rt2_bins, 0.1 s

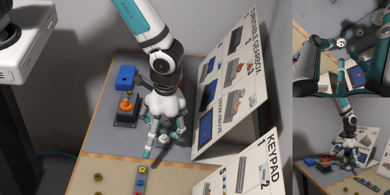R 543 -102 63, 0 0 -100, 100 -3 0, 46, tips 0 -31 147, 113 -36 130, 18 25 147, -18 25 146, -109 -35 132. Camera 589 -782 835, -10 71 -69, 99 12 -2

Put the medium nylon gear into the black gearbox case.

0 127 129 121 127 129 128 184 128 130 128 128 128 128 127 127 128 129 127 128 128 128 128
